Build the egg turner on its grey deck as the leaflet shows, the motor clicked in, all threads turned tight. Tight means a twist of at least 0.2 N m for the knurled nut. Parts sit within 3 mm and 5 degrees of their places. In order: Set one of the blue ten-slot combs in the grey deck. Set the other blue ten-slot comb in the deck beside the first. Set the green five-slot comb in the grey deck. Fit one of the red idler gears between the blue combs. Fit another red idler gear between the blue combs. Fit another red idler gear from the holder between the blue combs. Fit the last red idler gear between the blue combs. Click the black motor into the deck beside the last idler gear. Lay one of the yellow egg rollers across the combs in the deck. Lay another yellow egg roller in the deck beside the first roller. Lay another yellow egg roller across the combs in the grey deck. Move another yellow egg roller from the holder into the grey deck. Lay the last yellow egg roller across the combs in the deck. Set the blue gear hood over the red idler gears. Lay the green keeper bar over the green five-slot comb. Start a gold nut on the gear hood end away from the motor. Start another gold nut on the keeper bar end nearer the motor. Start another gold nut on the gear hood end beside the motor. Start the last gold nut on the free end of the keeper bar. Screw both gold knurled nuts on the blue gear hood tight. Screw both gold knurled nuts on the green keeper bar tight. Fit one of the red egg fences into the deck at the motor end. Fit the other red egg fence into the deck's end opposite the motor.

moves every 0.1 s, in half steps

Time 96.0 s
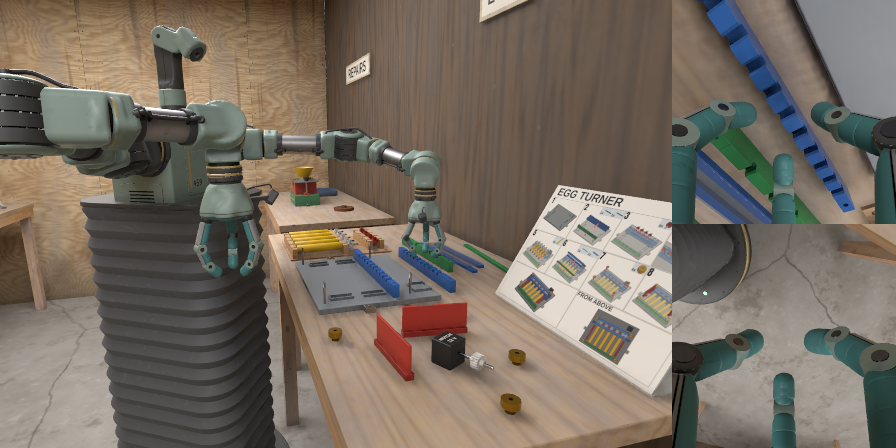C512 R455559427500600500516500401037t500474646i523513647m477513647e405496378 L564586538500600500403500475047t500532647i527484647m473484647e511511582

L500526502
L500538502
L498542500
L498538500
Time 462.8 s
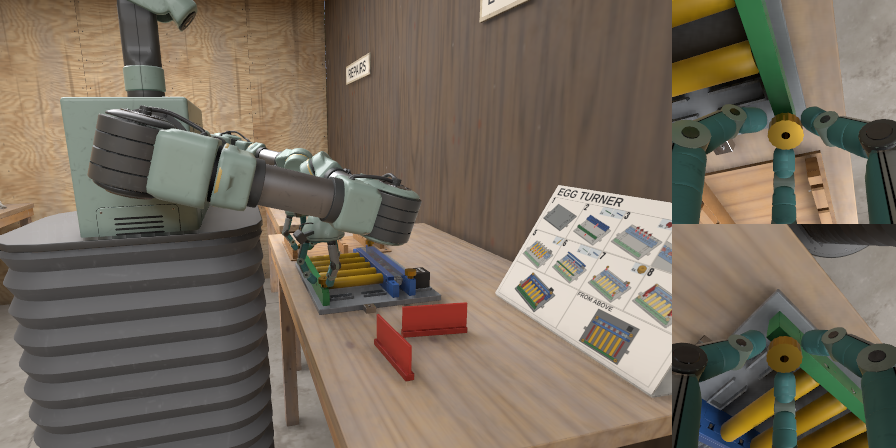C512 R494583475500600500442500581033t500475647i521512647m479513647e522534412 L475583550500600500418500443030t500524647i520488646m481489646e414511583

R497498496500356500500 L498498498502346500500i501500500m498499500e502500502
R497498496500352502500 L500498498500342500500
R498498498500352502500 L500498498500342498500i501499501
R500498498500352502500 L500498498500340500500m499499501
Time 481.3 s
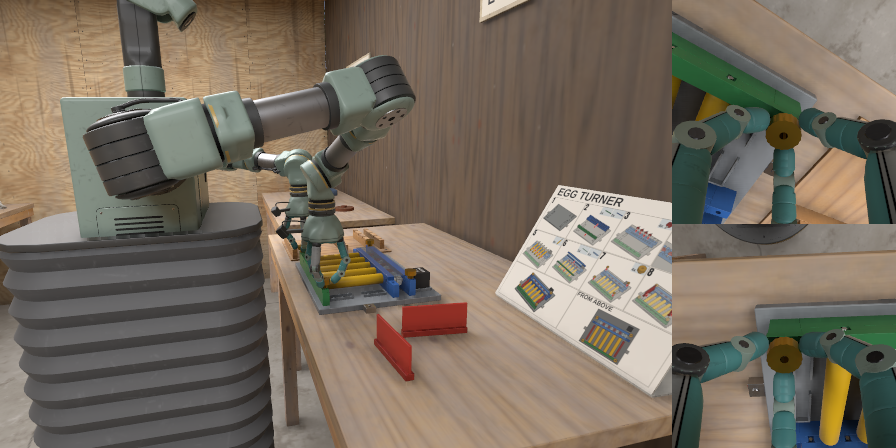C512 R494583475500600500532500595028t500478646i519511646m481511646e520488421 L475583550501600499404501526025t500521646i518490647m482490647e413517583

R498498498500516500500t500504500i497498500 L498498498500516500500t500496501i499500500m505503500
R498498498500530500500t500504500i501500500m504498500 L498498498500528500500t500499500i497501499m501501499
R498498498500568500500t500501500i499499500m501499500 L498498498500566500500t500492495i487507493m511506493
R500498498500608500500t500508496i489494494m511493494e510524488 L499498496500606500500t500485492i479513487m520511488
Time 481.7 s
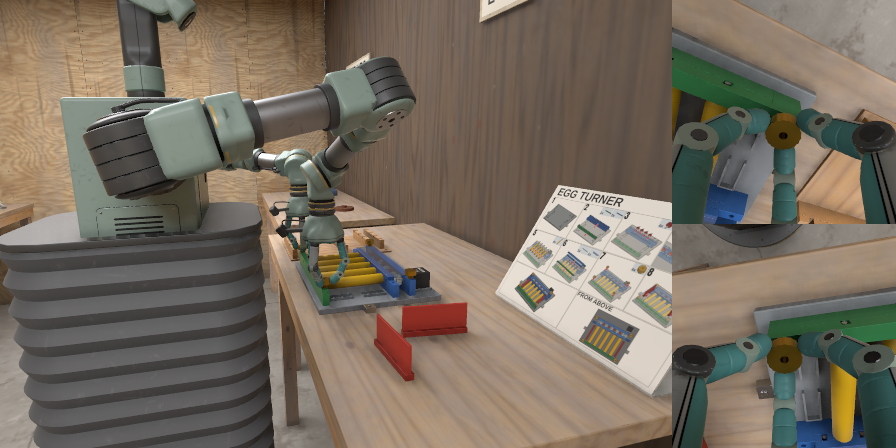C512 R494583475500600500546500589024t500481647i518510646m483510647e520489421 L475583550500600499409501541022t500519647i517489647m483491647e413517583

R498498498500638500500t500516491i479488488m520488487 L499498496500636500500t500485492i479514487m521511488
R498498498500652500500t500516492i481490489m518488488 L500496498502650498500
R498498498500656500500t500514493i482490490m517489490 L498496498500654498500i481513488m520509489
R498498498502658500500t500516492i480489488m519487488 L498496498500656498500t500485492i480514487m521510488e502486502
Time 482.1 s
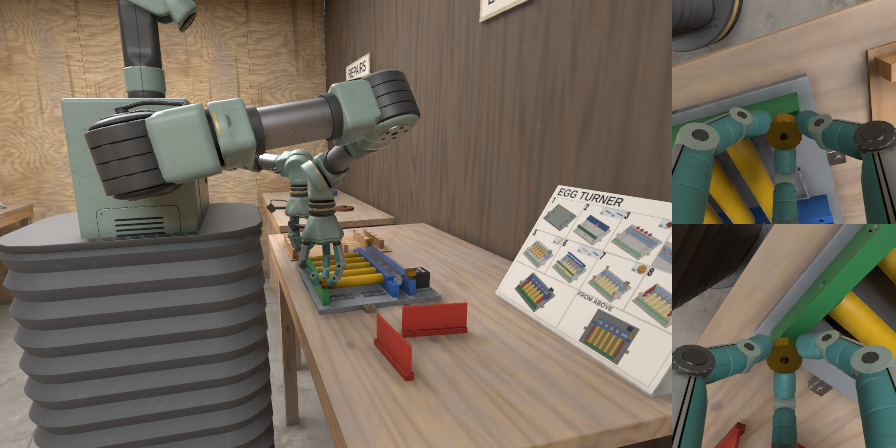C512 R494583475500600500596500529020t500482646i516509645m485509645e522494419 L475583550500600499464501593020t500518646i515490646m484492646e413516583

R500498498502658498500t500518490i478488486m522486486 L498496498500656500500t500483491i477515485m524511486
R500496498500660498500t500520489i475486484m524485483 L498496498502656500500t500481489i475517482m526513483
R500496498500660500500 L498496498502656500500t500480489i474517481m527514482
R500496498500660500500e510548486 L498496498500656500500
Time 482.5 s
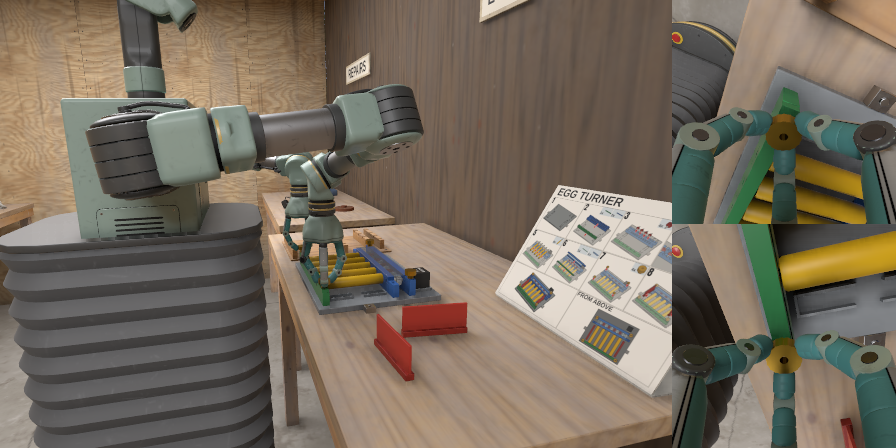C512 R494583475500600500589500454020t500482646i516509645m485509645e523499417 L475583550500600499538501592020t500518645i515490646m484491646e414515583

R497498496500658500500 L498496498500656500500
R497496496500658500500 L498496498500654500500
R499496496500658498500 L498496498500654500500
R498496498500660498500 L498496498500656498500i474518482m528513482
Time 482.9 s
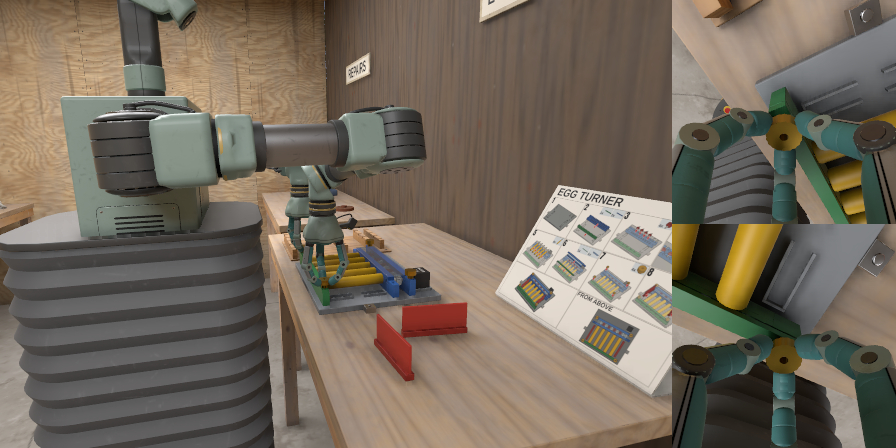C512 R494583475500600500510500401020t500482646i516509645m485509645e525507414 L475583550499600500598501521020t500518645i515491646m484492646e414514583

R498498498500660498500 L498496498500656498500
R500498498500660500500 L498496498500656498500
R499496496500658500500 L500496498500656500500
R499496496500650500500 L500496498502656500500
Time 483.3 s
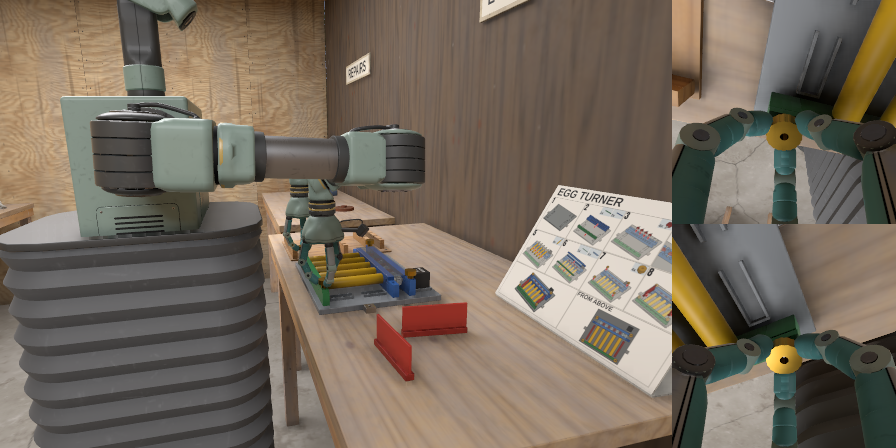C512 R494583475500600500429500429020t500482646i516508645m485510645e525515413 L475583550499600500579500439020t500518646i515491646m484492646e414513583

R499496496500610500500m523484484 L500496498500656500500
L498496498500648500500t500482490i478517484m526510484
L498496498500608500500t500480489i476519482m529510482
R497496496500508500500i475488484m522482483 Li477520482m530509482
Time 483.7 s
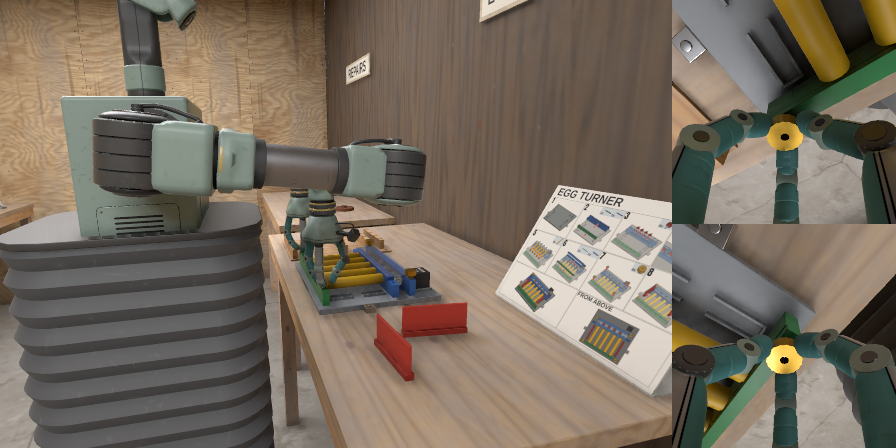C512 R494583475500600500405500469020t500482646i517508645m485510645e525519412 L475583550500600501511501401020t500519646i514490646m483494646e414513583

hold
L500496498500508500500i478522482m530507482
hold
Ri474489484 Li478523482m530506483
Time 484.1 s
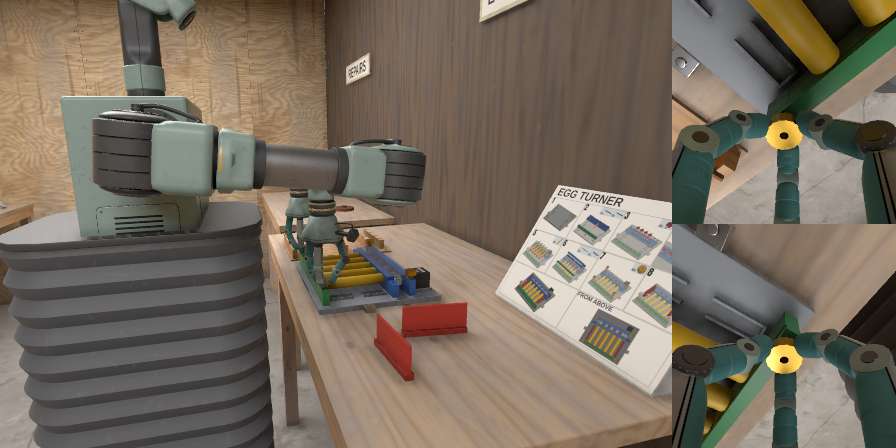C512 R494583475500600500404500471020t500482646i517508645m485510645e525520412 L475583550500600501501501400020t500519646i514488646m484495646e414513583

hold
R499496496500518500500m521481483 L500496498500522498500i478524481m530505482
R499496496500552500500 L500496498500558498500
R499496496500586500500 L500496498500574498500i479526481m531504482
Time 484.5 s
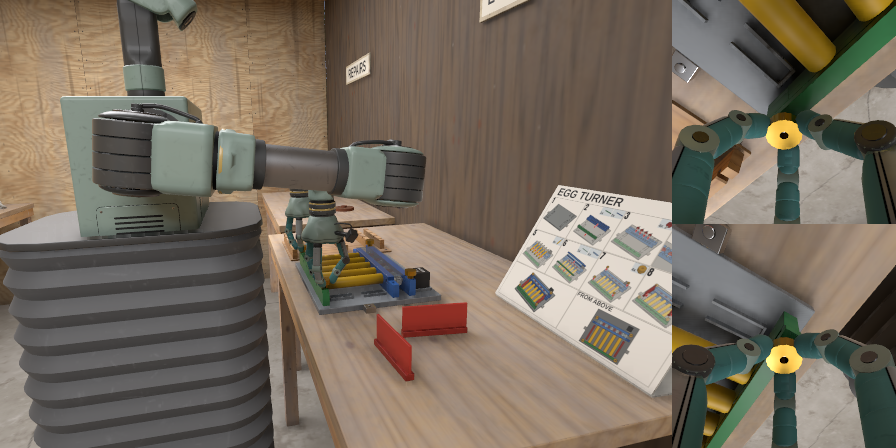C512 R494583475500600500402500479020t500482646i516508645m485509645e525520412 L475583550500600500491500400019t500519646i514488646m484495645e414513583

R499496496500606500500 L501496496502558500500
R497496496500612500500e492546499 Lt499479489i480528481m531501483
R497496496500614500500 L501496496e508496501
R497496496500596500500t500521488i473492484m520479483 Li481529480e502494502
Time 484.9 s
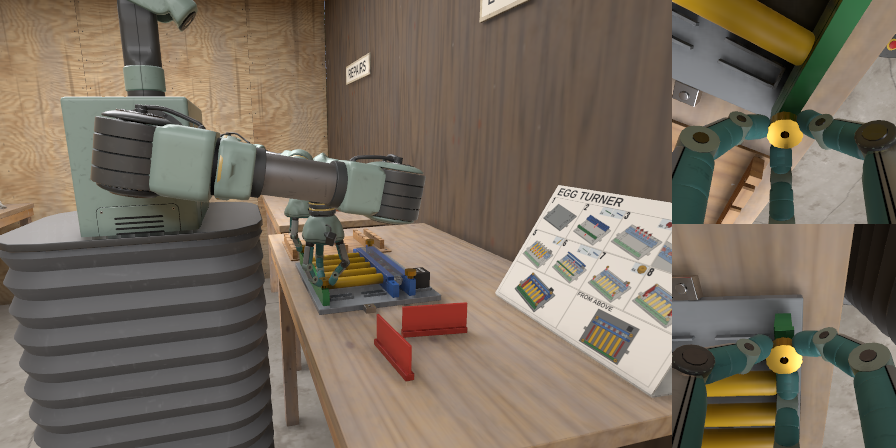C512 R494583475499600500407500537020t500482646i517504645m486512645e524527411 L475583551500600501467501405019t500519646i513488646m488489645e414513583

R500496498500564500500i473495485m519476483 Lm526510484
Ri473498486m517473483
Ri472500486m516471483 Li483528481m508517492
Rt500519489i470501485m518474483 Lt500476486i478519482m491512503
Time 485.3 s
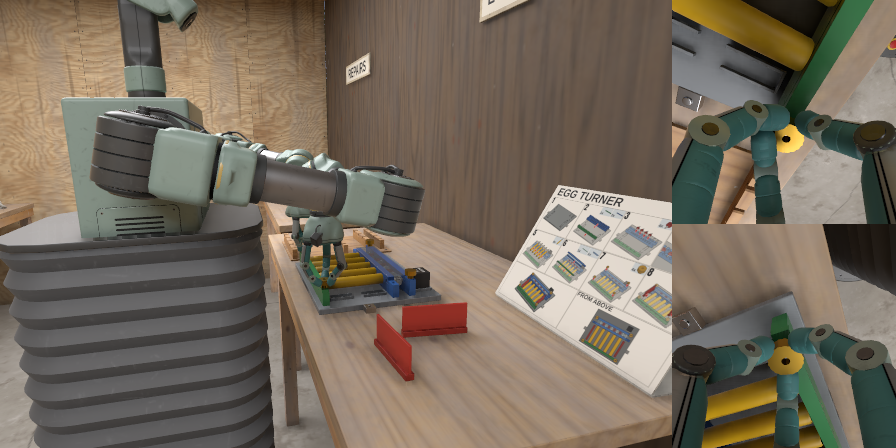C512 R494583475499600500421499561020t500484645i518502645m485512645e523530411 L476583550500600501466501406016t500517645i511511638m510488635e415512583

Lt500481490i480494492m498517497
Ri470502485m520475482 Lt500479489i480494494m500518496
hold
R496496501t500519490i470503485m520475482 Lt500478488i480495492m501519494
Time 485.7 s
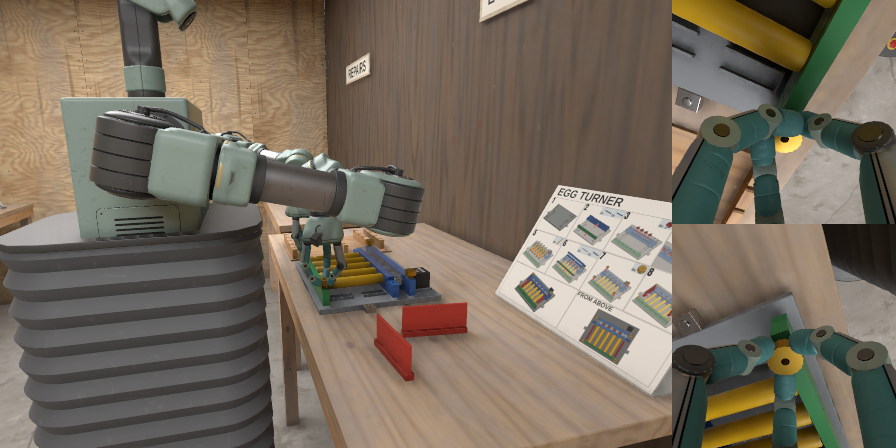C512 R494583475499600500421499561020t500483645i517503645m484510646e523530411 L476583550501600501466501406015t500517646i508512638m510487636e415512583

Lt500477488i479496491m503520493
hold
Rm522476481
R498496502t500520489i474493485 Lt500476486i478497490m503520492
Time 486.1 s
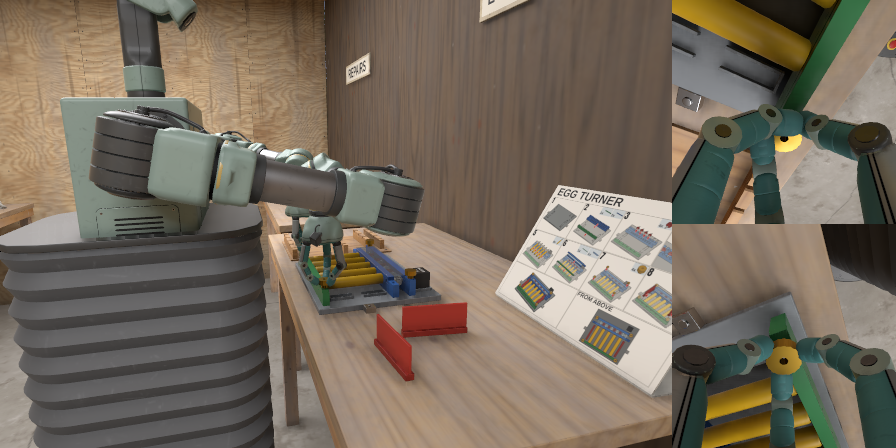C512 R494583475499600500420500561020t500482646i514511645m483508646e523530412 L476583550501600501466501406015t500516647i508512639m510487637e415512583

hold
hold
R498496500500540498500i475492485m523478481
R498496500500574498500
R498496500502574498500
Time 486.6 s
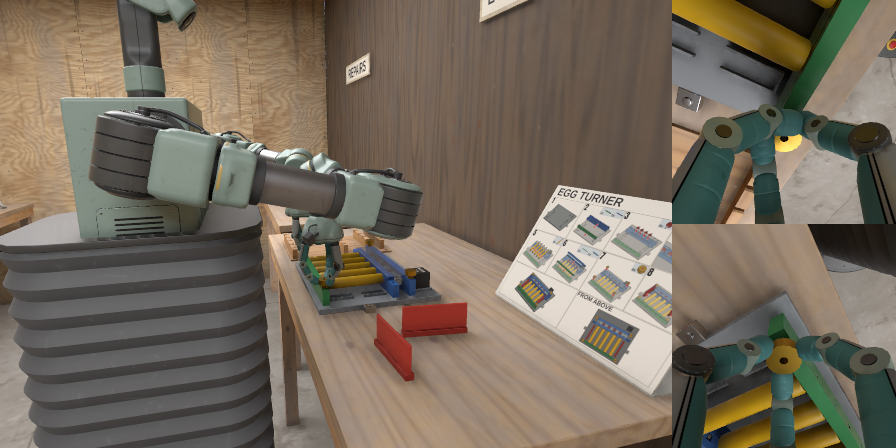C512 R494583475500600500436500576020t500482646i515510645m483508646e522531412 L476583550501600500466501406015t500516647i508512639m510487637e415512583

R498496500
Ri472492484m525487483
R495496507502506500500t500517490i473489483m517505495
Ri474488483m518507494
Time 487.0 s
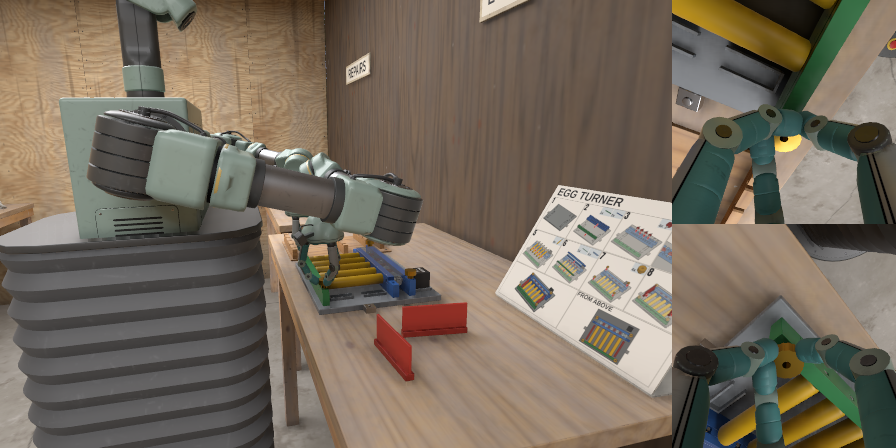C512 R494583474500600500447500585015t500486644i513511645m490489637e522533411 L476583549501600501466501406015t500516647i508511639m510487638e415512583

hold
Rt500509496i486494493m509501497 Lt500479488i482500491m504516493
Rt500499500i499500500m500499500 Lt500491494i493493499m493509500
Rt500498500i501501500m499501500 Lt500505499i509485506m478500507
Rt500498499i502502499m497502500 Lt500509500i517480508m471496509
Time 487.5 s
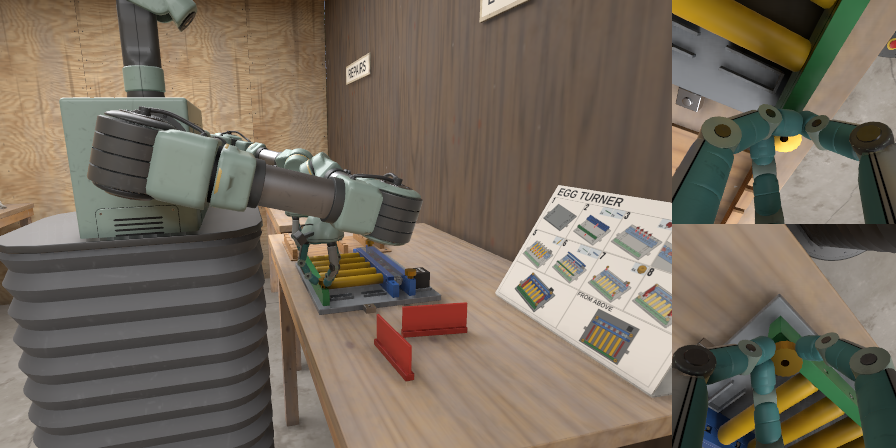C512 R494583474500600500447500585019t500483645i516510646m489487637e522533412 L476583550501600501466501406015t500517646i508511638m509487637e415512583

Rt500498499i502503499m496504501 Li520477509m466495510
Rt500496500i504503500m492510504 Lt500506501i519478507m466495509
Rt500494501i506502501m490519508 Li505487502m468496507
Rt500494501i504500501m487522509 Lt500501500i498496500m489503502
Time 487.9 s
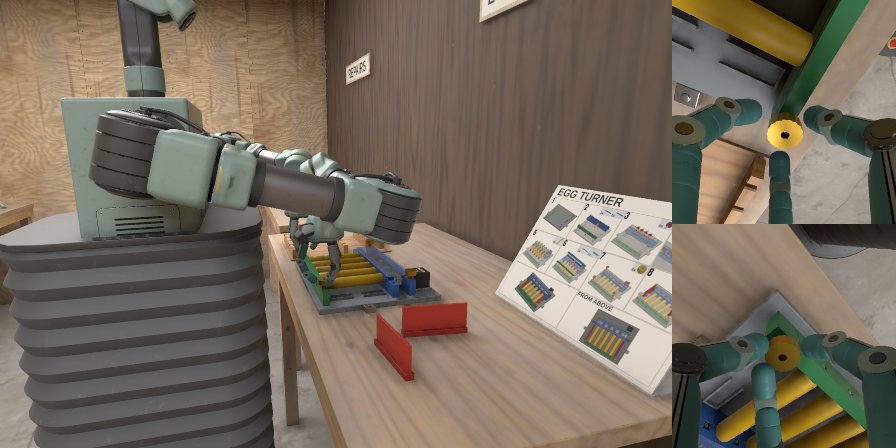C512 R494583475500600500447500585027t500477645i519514646m482495640e522533412 L475583551500600501466501406043t500526647i528486647m473482647e414512583

Rt500494501i503499501m487521508 Lm502505500
Rt500498501m495515504 Li496502499m508505499
Rm502505501 Lm507503499
Rt500502500m505499499 Li499501500
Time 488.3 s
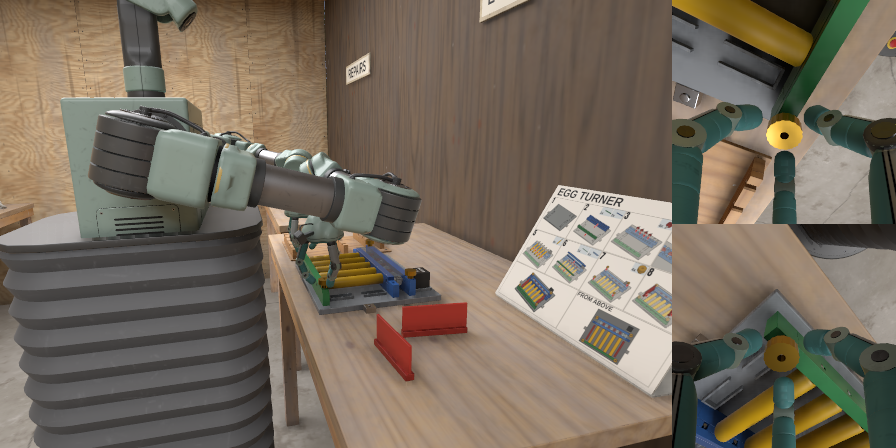C512 R494583475500600500447500585040t500473647i522513647m473516647e522533412 L475583550500600501466501406038t500526647i523486647m475486647e414512583

Rt500501500
hold
Rm501499500
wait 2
R500498498
hold
R502500498
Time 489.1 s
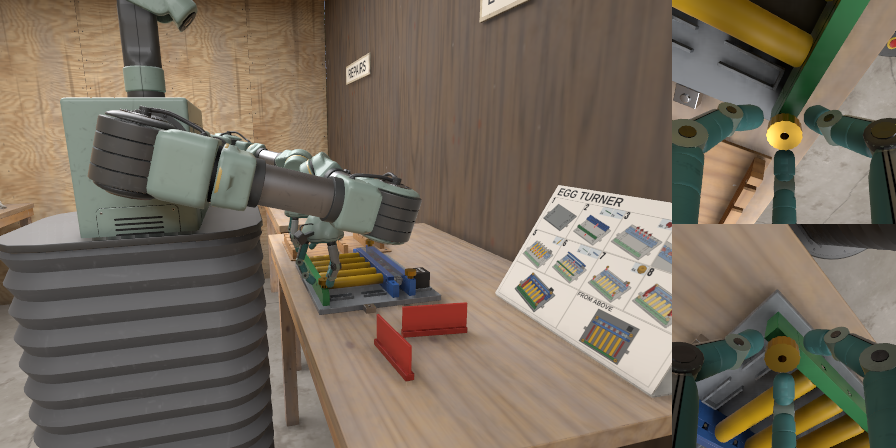C512 R494583475500600500447500585036t500474646i522513647m477513646e522533412 L475583550500600501466501406036t500526647i523487647m477487647e414512583

hold
hold
R499500496
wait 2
Rt500505500i496498500m504498500 Lt500495500i495503500m505502500
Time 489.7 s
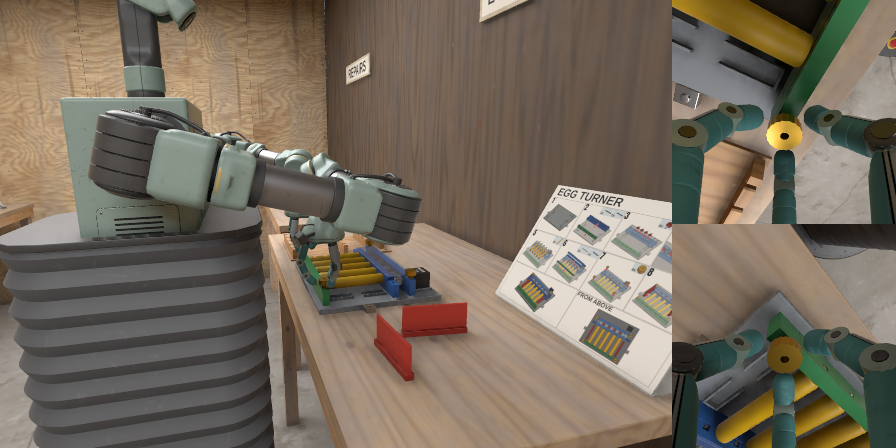C512 R494583475500600500447500585036t500474646i522513647m477513646e522534412 L475583550500600501466501406036t500526647i523487647m477487647e414512583

R498498498500502500500 L498498498500502500500
R498498498500504500500t500505500i496497500m504498500 L498498498500504500500t500495500i495503500m505503500
R498498498500506500500t500505500i496497500m504498500 L498498498500506500500t500495500i495503500m505503500
R500498498500508500500t500505500i496497500m504498500 L500498498500508500500t500495500i495503500m505503500
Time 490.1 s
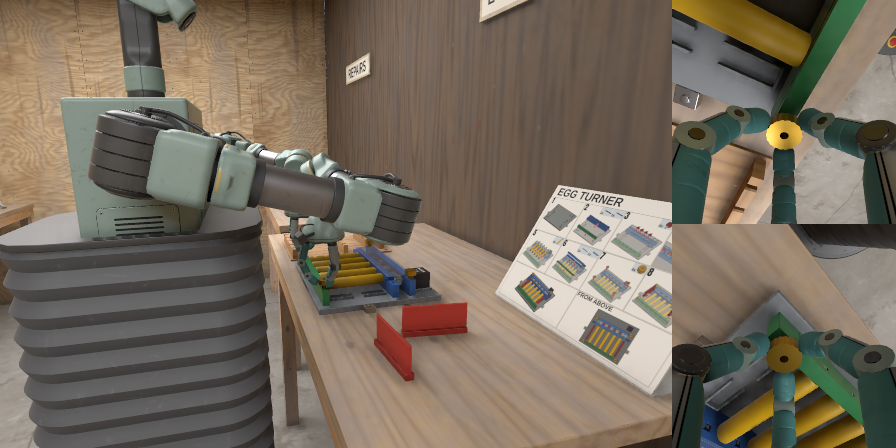C512 R494583475500600500448500586026t500479647i518510647m481511647e522534412 L475583550500600501465501406025t500521647i518490647m482490647e414512583

R500498498500514500500t500499500i499500500m504498500 L500498498500514500500t500500499i499501500m505503500
R500498498500522500500t500501499i498499499m501500499 L500498498500524500500t500496498i494503497m505503497
R498500498500534500500t500508496i489494494m509494495 L500498498500534500500t500488495i486509492m514508492
R498500498500550500500t500516493i481489489m517490490 L499498496500550500500t500484493i482511489m518509489
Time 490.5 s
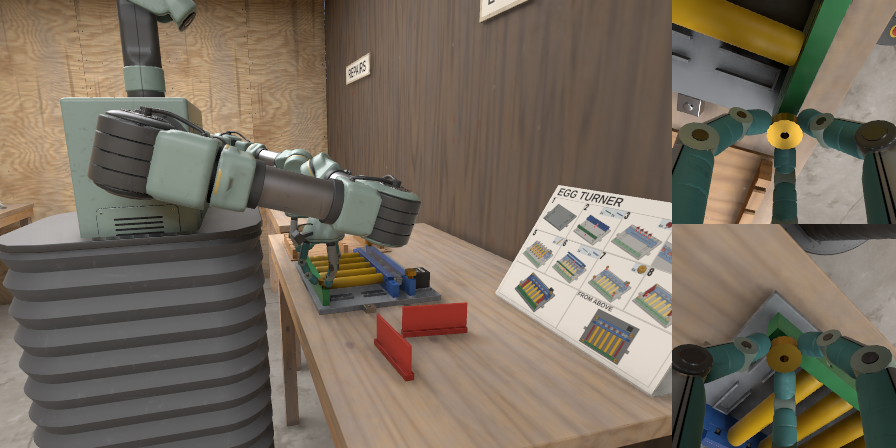C512 R494583475500600500458500591023t500480646i517510647m484510646e522535412 L475583550500600501455501411022t500520647i516490647m484492647e414512583

R500498498500562500500 L497498496500560500500
R498498498500550500500i482491491 L498498498500550500500t500484492i482514489m521508488
Rt500514493i480492490m514488491 Lt500482491i482517487m524508486
Rt500516492i476493488m515485489 Lt500481490i480520485m526508485
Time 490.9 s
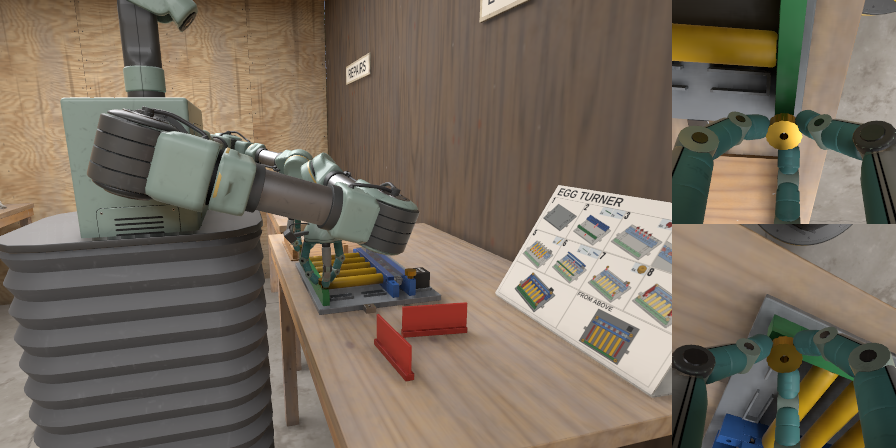C512 R494583475500600500484500599021t500482646i518506646m487512645e521537412 L475583550500600500432500426020t500518646i513487646m483495646e414512583

R498498498502504500500t500518491i474493486m517483488 Li481521484m526506485
Rt500519490i473492485m518482486 L499496496i481522485
Ri473493485 Lm527505486
Rm517481487 Li482523485m527504486
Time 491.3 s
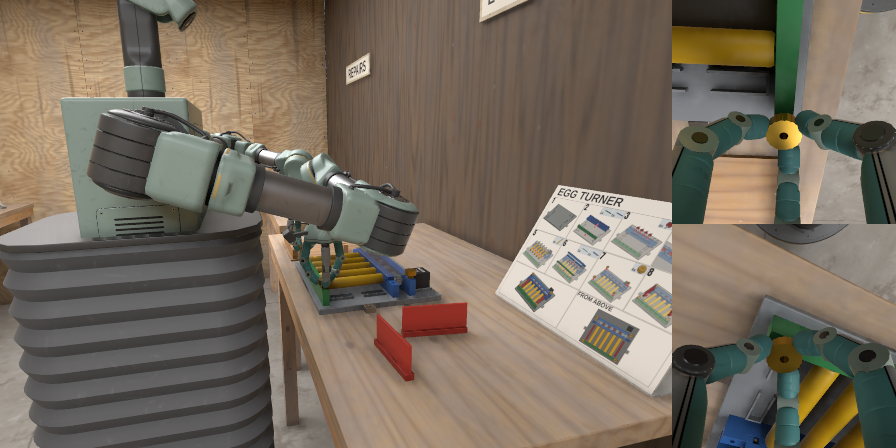C512 R494583475500600500486500599020t500482646i518506646m487512645e521538412 L475583550500600500432500427020t500518646i513487646m483495646e414512583

R498496498500514500500
R498496498500540500500i472494485 Li482524484
R498498498500552500500
Ri472495485m516480487 Li483525484m528503485
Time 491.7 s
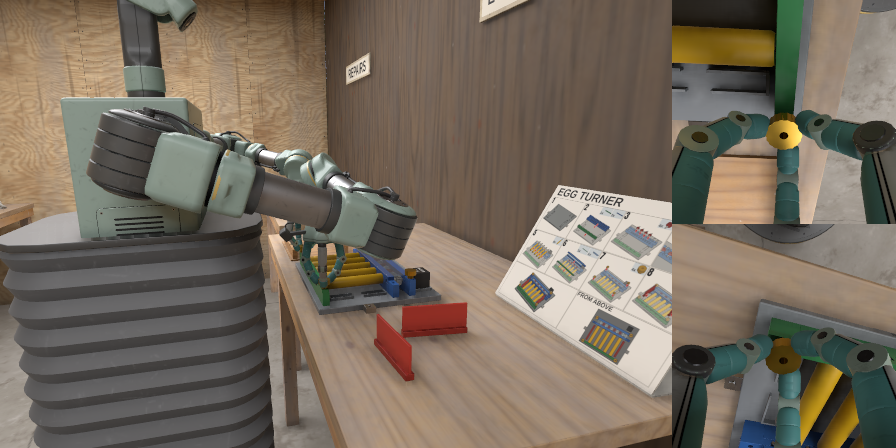C512 R494583475499600500504500600020t500482646i516504645m487513646e520539412 L475583551500600500432500427020t500518646i514488646m484494646e414512583

R500498498502522498500i473497486m516478486
Ri474499487m516476486 L499496496500502500500
Ri473500487m515476486 Li483526484
R504496497500502500500 Lm522511487
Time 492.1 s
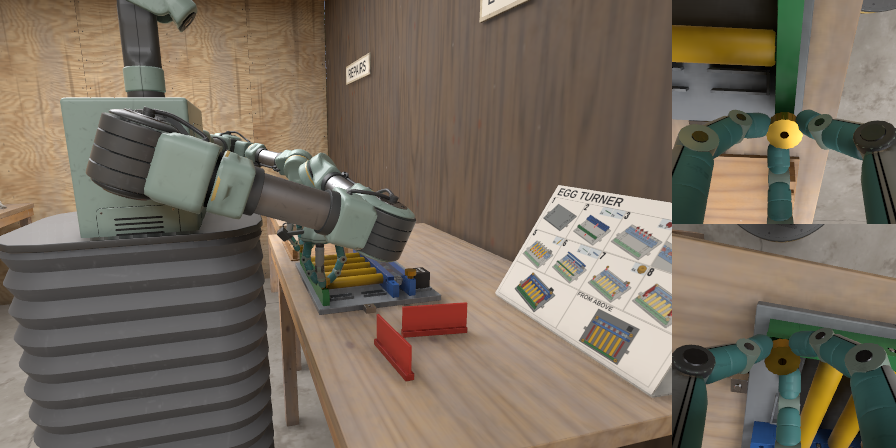C512 R493583475500600500510500600020t500482646i516504645m487513646e520540412 L475583551500600500432501427020t500519646i514489646m488488645e414512583

Ri473501487m515474485
Lm520512487
Rt500515493i479498490m514481489 Lt500485493i484518488m515509491
Rt500505498i493500498m505494498 Lt500495498i495507497m506503497
Rt500499500i501500500m499500500 Lt500501500i501500500m500499500
R502498498t500498500i501501500m498501500 Lt500502500i502499500m499498500
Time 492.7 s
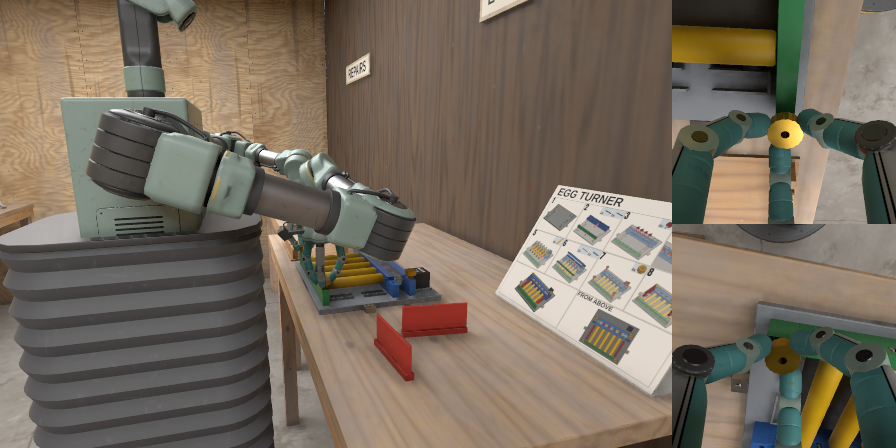C512 R494583475500600500510500600022t500481646i518504646m487514646e520540412 L475583551500600500432501427022t500520647i514488647m487488646e414512583

Rt500497500i502502500m496501500 Lt500503500i503499500m498498500
Rt500496500i502503500m496501500 Lt500504500i504499500m498498500
Rt500495500i504507500m494500500 Lt500504500i507499500m494498500
Ri504508500m495499500 Li505500500m493500500
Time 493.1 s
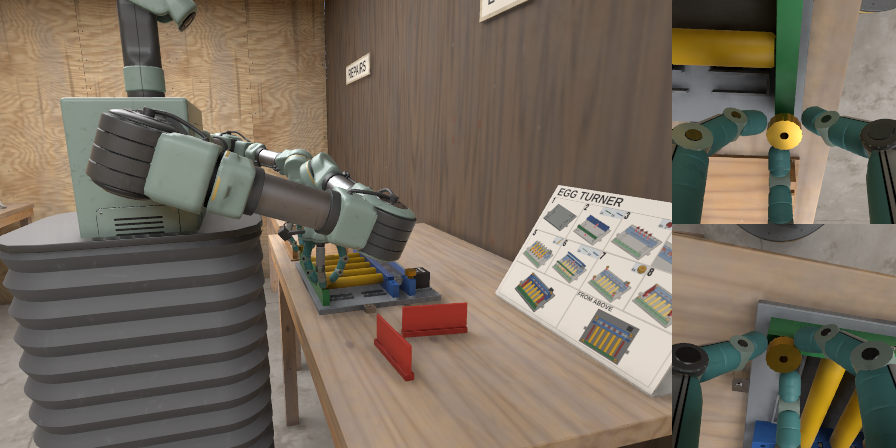C512 R494583475500600500510500599030t500476647i521507646m482515646e520540412 L475583550500600500431500427030t500525647i519487647m483486646e414512583

Rt500498500i502506500m496498500
Rm497499500
Rm498499500 Lm499501500
hold
hold
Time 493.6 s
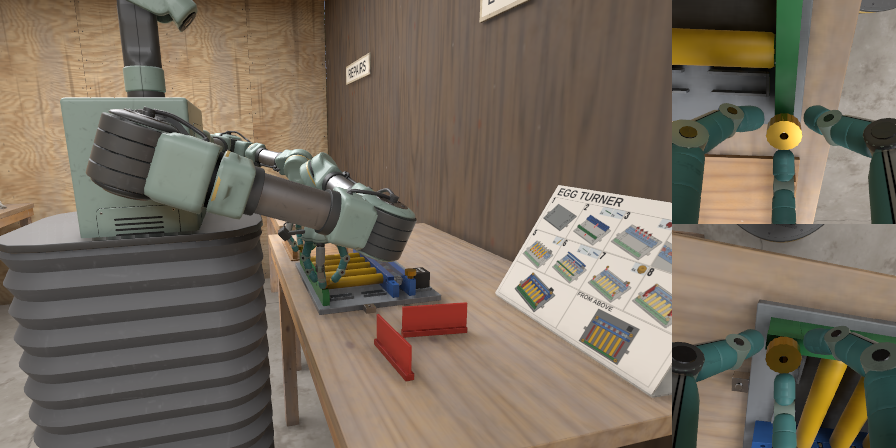C512 R494583475500600500510500599036t500474647i523513646m478513646e520540412 L475583550500600500431500427035t500526647i522487647m478487646e414512583

R500498498500452500500
R500498498500402500500
R500498498500362500500
R500498498500350500500
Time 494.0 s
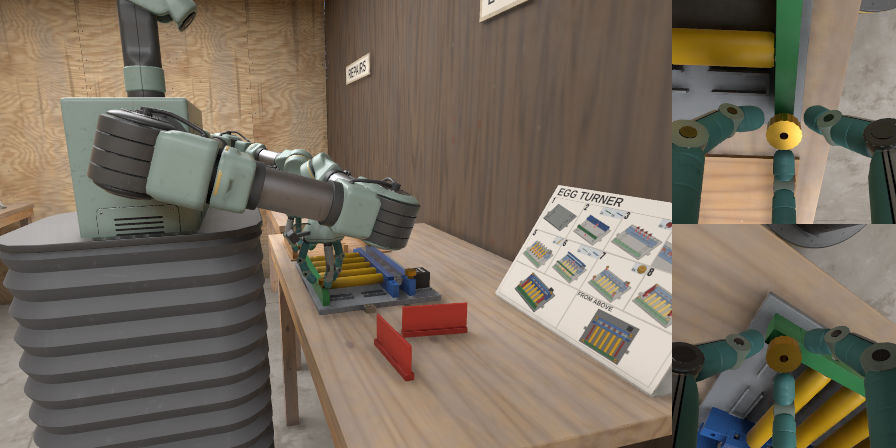C512 R494583475500600500460500592036t500474647i523513646m478513646e521536412 L475583550500600500431500427035t500526647i522487647m478487646e414512583

R500498498500346500500e514450499
R500498498500344500500
R498500498500344500500
R497498496500352500500
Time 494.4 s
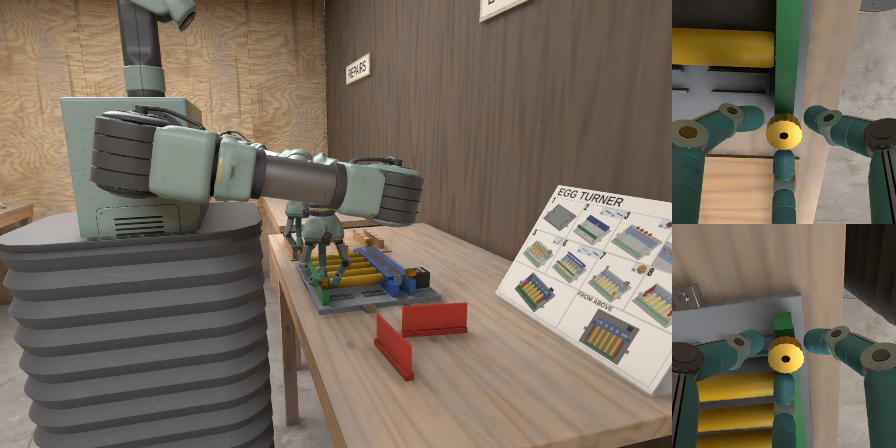C512 R494583475500600500404500529036t500474647i523513646m478513646e523527412 L475583550500600500431500427035t500526647i522487647m478487646e414511583

R498498498500392502500
hold
hold
R500500498502494500500
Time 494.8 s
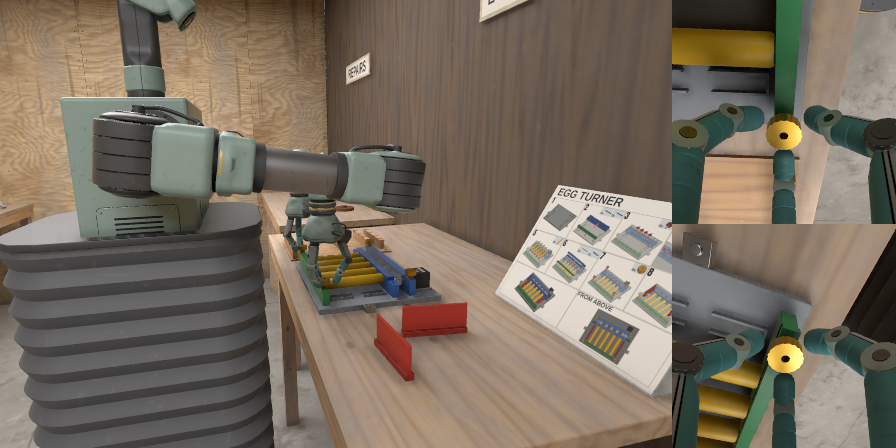C512 R494583475499600500400499493036t500474647i523513646m478513646e524522412 L475583550500600500431500427035t500526647i522487647m478487646e414511583

hold
hold
R497498496500500500500
Rt500505500i496498500m503498500
R497498496500502500500
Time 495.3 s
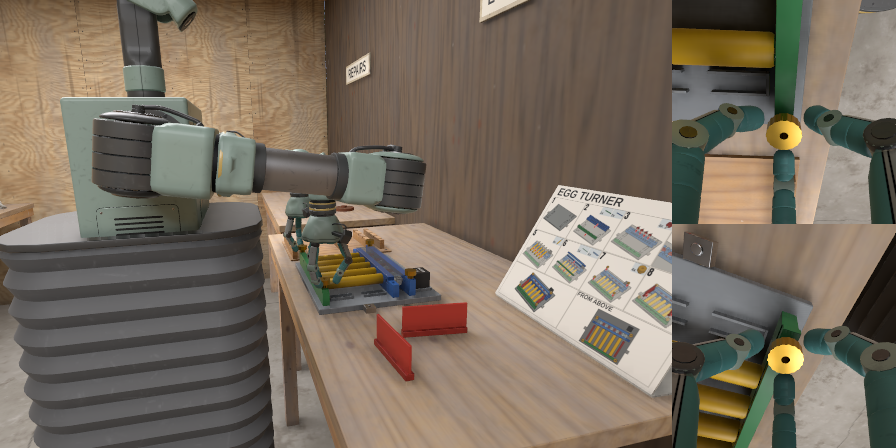C512 R494583475500600500400500493035t500475647i522512646m478513646e524522412 L475583550500600500431500427035t500526647i522487647m478487646e414511583

Rt500505500m503498500
R500498498500504500500t500505500i496498500m503498500
R500498498500508500500t500505500i496498500m503498500
R500498498500512500500t500503500i496498500m503498500
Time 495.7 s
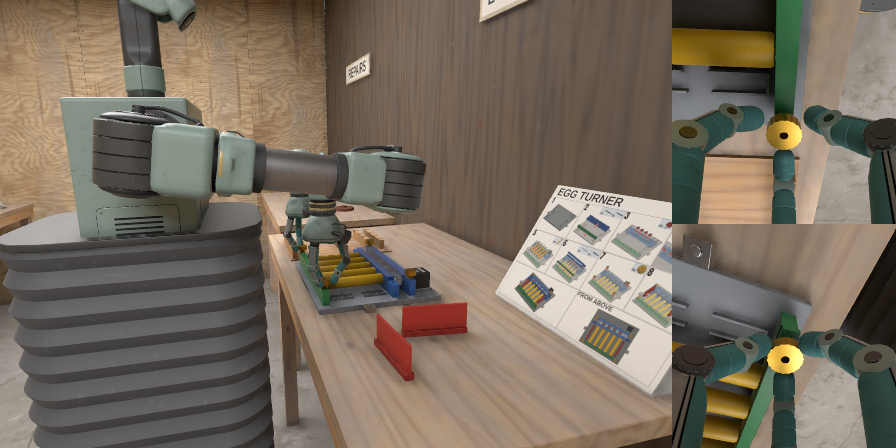C512 R494583475500600500400500495025t500481647i518510647m482511646e524522412 L475583550500600500431500427035t500526647i522487647m478487646e414511583

R498498498500518500500t500499500i500501500m504498501
R498500498500528500500t500502499i498499499m501500500
R498500498500550500500t500511495i487493493m510494494
R498500498500582500500t500518492i479488488m518489489
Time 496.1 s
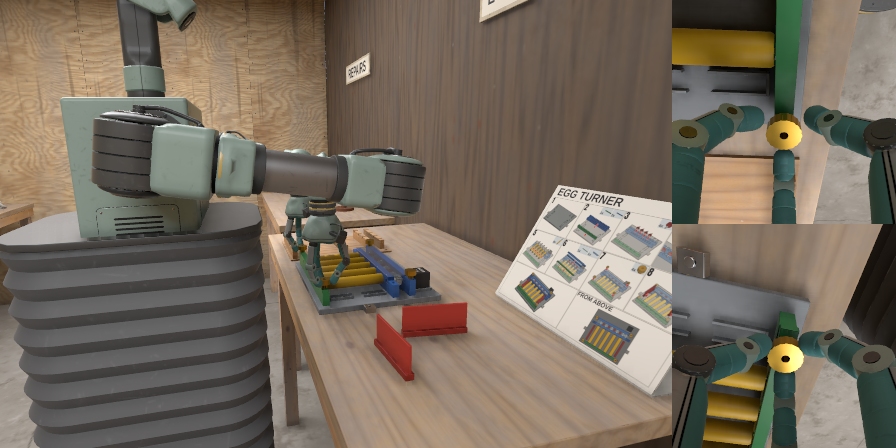C512 R494583475500600500400500509023t500481647i518510647m484510646e524524412 L475583550500600500431500427035t500526647i522487647m478487646e414511583

R498498498500586500500t500518492i479488488m518489489
R498498498500562500500i479490489m516488490
R497498496500532500500t500518490i475491486m516485488
Rt500520489i471492484m517481486
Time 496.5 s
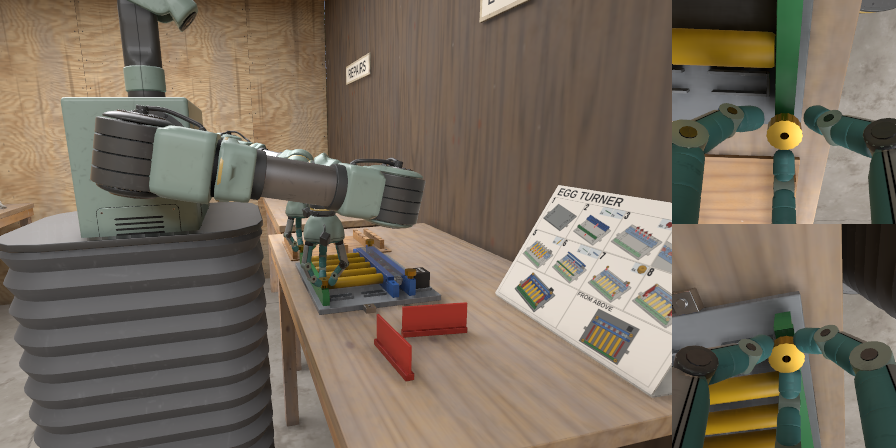C512 R494583475500600500411500545021t500483646i520505646m488513645e523528412 L475583550500600500431500427035t500526647i522487647m478487646e414511583

Rt500522487i468491481m518479484
Ri468492482
R495496497500504500500m517478485
R495496497500530500500i468493482m517477484
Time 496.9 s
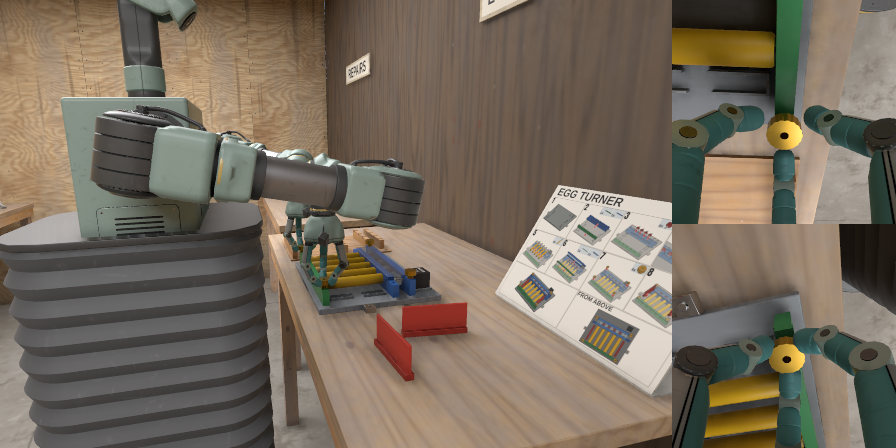C512 R494583475500600500412500548020t500483646i519505646m488513645e523528412 L475583550500600500431500427035t500526647i522487647m478487646e414511583

R495496497500556500500
R496496499500554500500t501522488i467494482m517476484
R498496500502536500500t501522488i469497483m517474483
Rt501522488i470499484m517472483
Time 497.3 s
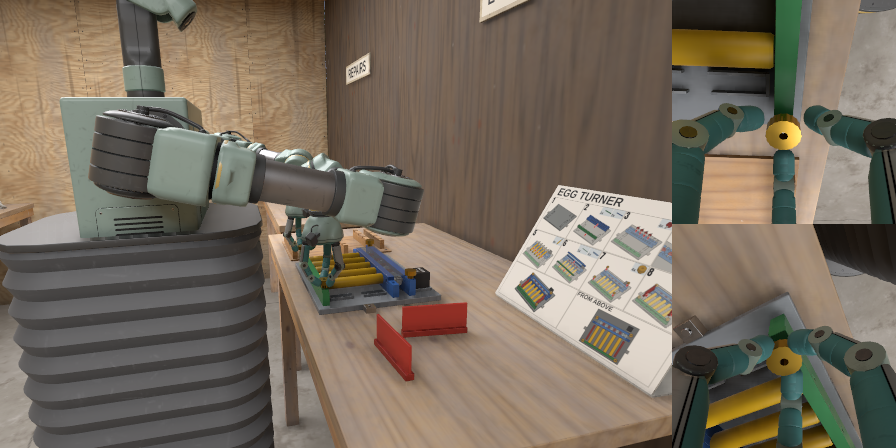C512 R494583475500600500427500568019t500483646i517502645m488515645e523530412 L475583550500600500431500427035t500526647i522487647m478487646e414511583

R500496502t501522488i470501484m516470483
hold
Rt501522488i469502484m515468482
Rt500512495i483501494m512485492
Rt500499500i500499500m501500500
Rt500498500i501501500m500501500
Rt500497500i501502500m497501500
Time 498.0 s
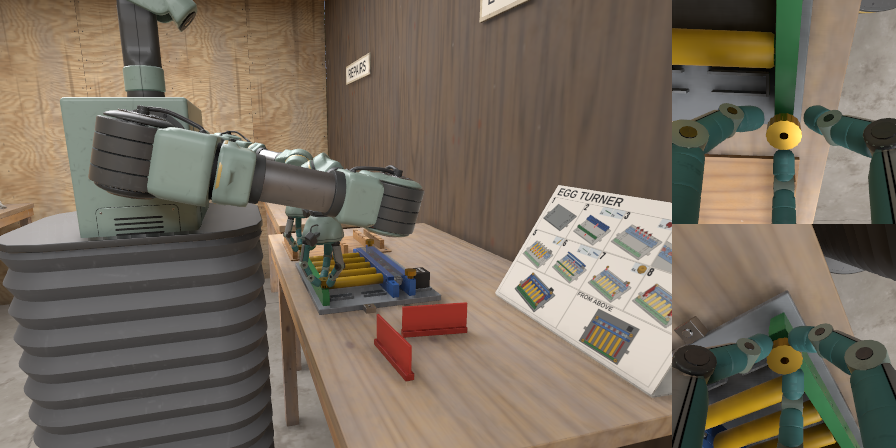C512 R494583475500600500428500569023t500481647i520501646m488516646e523531411 L475583550500600500431500427035t500526647i522487647m478487646e414511583

Rt500497499i501503499m496501499
Rt500494499i503506499m493501500
Rt500495500i504507500m494499501
Ri504508501m495497502
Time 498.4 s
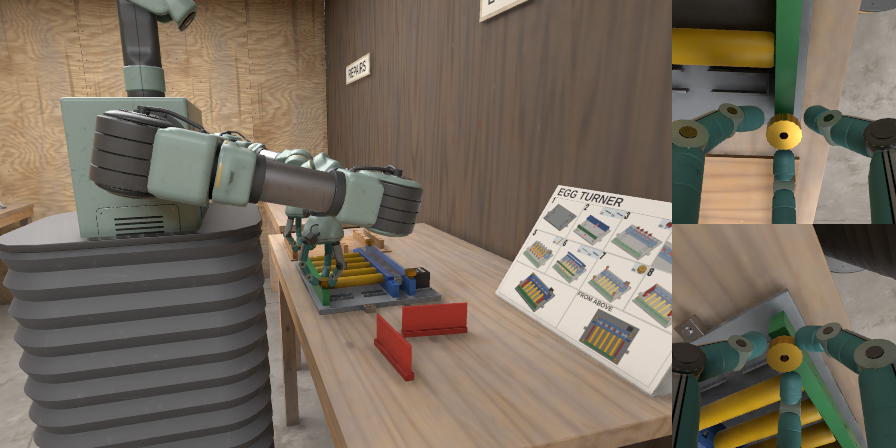C512 R494583475500600500428499569032t500475646i522507645m482516645e523530412 L475583550500600500431500427035t500526647i522487647m478487646e414511583

Ri501506501m497497501
Ri499504501m498498500
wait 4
R497500496
hold
hold
